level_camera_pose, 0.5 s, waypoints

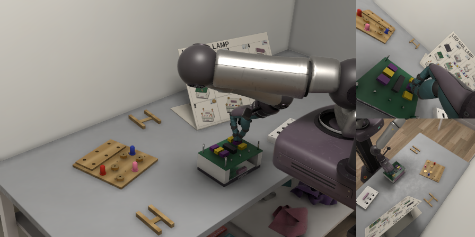R 219 790 1294, -2 100 8, -66 -7 75, 0, tips 14 42 124, 23 49 125, 6 49 125, -10 42 59, -21 41 53. Base. Camera 891, 2 49 87, 100 -3 0
R555698574498600508434493575000t500500500i500500500m500500500r500500500l500500500 B500500500

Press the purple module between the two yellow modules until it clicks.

R555702573498600508434493575000t502505498i500496499m500499499r500501499l500500499
